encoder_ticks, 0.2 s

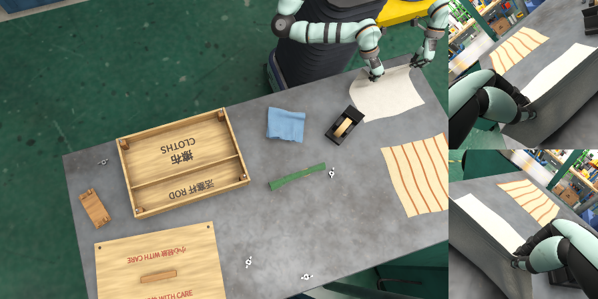R joints 32 36 -39 115 56 -92 83, 446 -102 958, -3 22 -98, 99 10 -1, 0, tips 12 35 105, 17 42 105, 3 40 107. L joints 41 38 -49 113 55 -89 92, 447 68 958, -3 -22 -98, -99 11 1, 0, tips 13 -34 105, 17 -43 106, 3 -39 106. Torso joints 338. Base. Camera 899 -856 2091, -29 11 -95, 31 95 1
2416,2460,1610,3352,2680,1005,2989,0,12,35,105,17,42,105,3,40,107,2516,2475,1485,3330,2675,1035,3094,0,13,-34,105,17,-43,106,3,-39,106,338,0,0,2048

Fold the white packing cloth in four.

2413,2463,1611,3360,2681,1001,2993,0,14,51,99,16,30,100,4,33,103,2514,2477,1485,3339,2675,1029,3099,0,15,-53,98,16,-28,100,4,-33,102,338,37,0,2047
